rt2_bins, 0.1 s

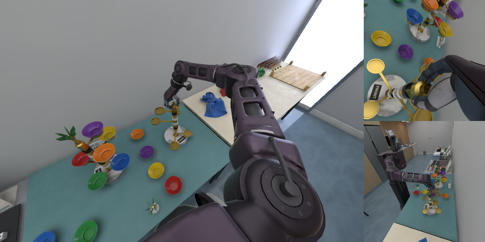R 544 -301 309, -7 -21 -98, 30 93 -22, 26, tips 13 19 104, 20 57 105, 5 58 104, -8 34 52, -17 33 47. Base. Head -36 49. Camera 114 -49 759, 53 -38 -76, -58 -81 0

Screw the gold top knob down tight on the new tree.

0 128 129 128 128 128 112 220 128 128 128 128 128 128 128 128 128 128 128 128 128 127 127 128 128 128 128 128
